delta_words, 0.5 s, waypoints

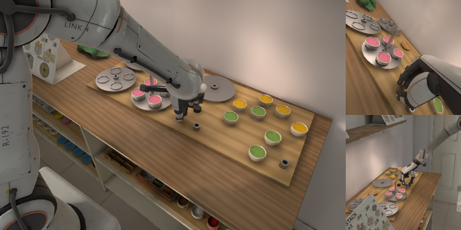R 34 613 626, 1 100 0, 15 -1 99, 14, tips 22 48 176, 34 83 178, 9 84 178, -14 57 87, -30 57 78. Base. Camera 1514, 1 70 71, 100 -1 0

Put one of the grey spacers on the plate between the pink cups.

R left 38 up 62 away 43 cw 9 close 14t501519494i498491497m499490496r499502493l499502495 B500500500
